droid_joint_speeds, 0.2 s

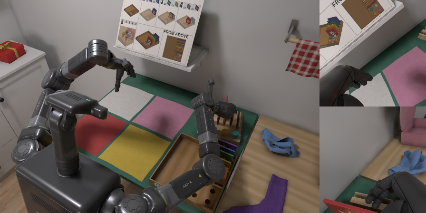R joints 88 24 -59 63 17 -83 121, 790 -271 105, 65 14 -75, 21 -98 0, 21, tips 15 29 125, 24 65 125, 7 65 125, -10 40 66, -22 39 59. L joints 117 29 -57 99 73 -113 61, 514 117 313, 0 0 -100, -100 0 0, 96, tips 15 12 123, 21 -106 124, 4 -106 125, -13 -107 122, -28 -104 102. Torso joints 151. Base. Camera -153 -475 956, 63 40 -67, 51 -86 -3

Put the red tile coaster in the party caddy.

[0.00, 0.00, 0.00, 0.00, 0.00, 0.00, 0.00, 0.87, 0.000, 0.013, 0.000, 0.000, -0.017, 0.000, 0.000, -0.017, 0.000, 0.000, 0.000, 0.000, 0.000, 0.000, 0.000, 0.00, 0.00, 0.00, 0.00, 0.00, 0.00, 0.00, 0.00, 0.000, 0.000, 0.000, 0.000, 0.000, 0.000, 0.000, 0.000, 0.000, 0.000, 0.000, 0.000, 0.000, 0.000, 0.000, 0.000, 0.000, 0.000, 0.00]
